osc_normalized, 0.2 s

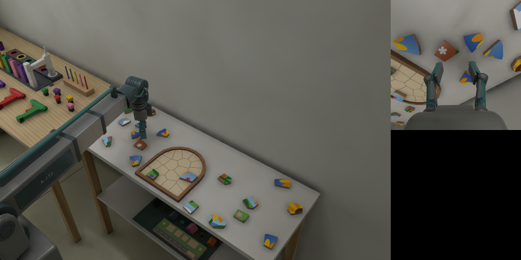R 733 130 62, 0 -1 -100, 70 71 -1, 57. Base. Camera -45 -809 1116, 57 48 -66, 63 -78 -2

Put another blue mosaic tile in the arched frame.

[0.163, 0.208, -0.026, 0.007, 0.005, 0.234, -0.19, 0.000, 0.000, 0.000]
